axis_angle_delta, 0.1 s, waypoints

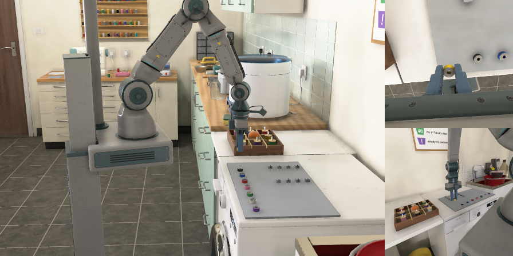R 448 -87 81, 1 0 -100, -25 -97 0, 19. Base. Camera -198 -1643 624, 27 93 -27, 96 -28 0

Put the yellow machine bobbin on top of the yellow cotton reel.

position: 4.7 4.4 2.4; rotation: 0.78 0.00 0.62 0.4; gripper: 0.0
base: 0.0 0.0 0.1
